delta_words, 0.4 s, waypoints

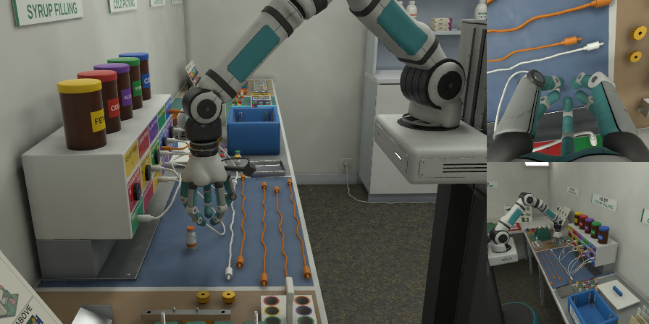R -86 468 984, 1 100 -1, -93 1 -37, 27, tips 0 -23 145, 19 -6 144, 13 17 144, -12 16 144, -20 -7 144. Base. Camera 1375, -1 33 94, 100 2 0

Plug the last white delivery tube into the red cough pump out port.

R right 36 up 7 near 56 tipnear 1 cw 36 open 4t500499502i504499503m502503502r497504502l497500502 B500500500
